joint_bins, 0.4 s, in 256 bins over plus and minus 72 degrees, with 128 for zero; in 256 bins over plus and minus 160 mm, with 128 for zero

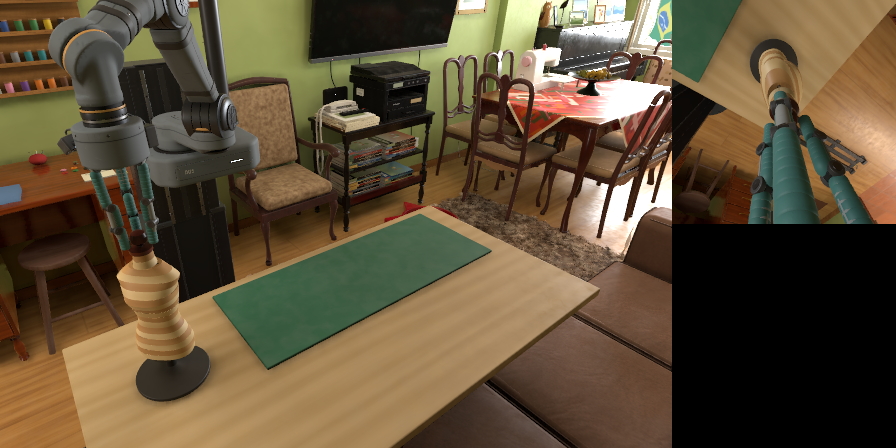R joints -11 55 23 90 -21 78 -147, 492 -226 1140, 3 0 -100, 99 -17 3, 36. Torso joints 865. Base. Camera 1221 -324 1526, -71 51 -49, 58 81 -1

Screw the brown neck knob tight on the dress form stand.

129 126 127 129 127 127 119 44 128 128 128 128
